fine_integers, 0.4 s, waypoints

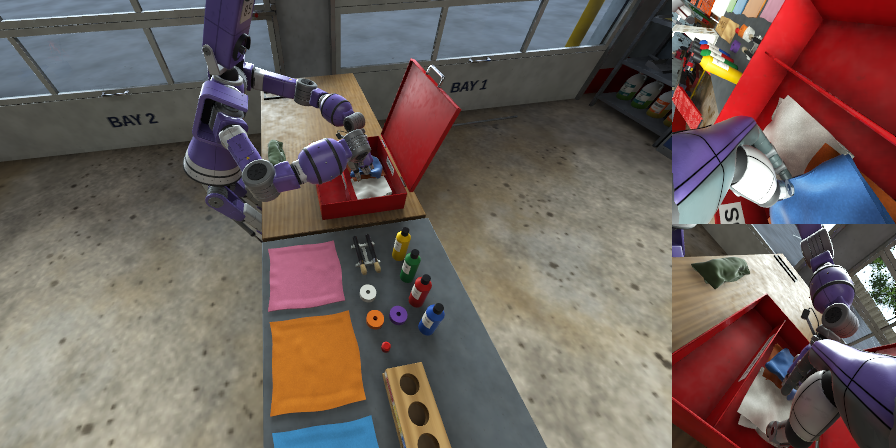R 472 -341 1063, 24 0 -97, 0 100 0, 21, tips 15 22 124, 15 72 126, 7 43 74, -10 40 66. L 566 -168 919, 35 18 -92, 5 98 21, 0, tips 13 -41 124, 16 -55 125, 6 -45 63, -10 -44 56. Base. Camera 262 -1125 1734, 10 64 -76, 98 -18 -2
47247,-34145,106325,10,28954,-39,2101,1484,2178,12411,1501,7215,12555,655,4344,7377,-1011,4011,6588,56599,-16810,91946,1166,27719,2850,0,1344,-4076,12400,1614,-5548,12516,646,-4467,6276,-1008,-4366,5556,0,0,0

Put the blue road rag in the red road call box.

47235,-34150,106322,10,28952,-48,2089,1496,2160,12448,1493,7150,12550,649,4332,7327,-1012,3999,6552,56211,-16084,93640,2089,26410,2730,0,1542,-4958,12106,1721,-4789,12282,642,-4475,6277,-1007,-4374,5559,0,14,0
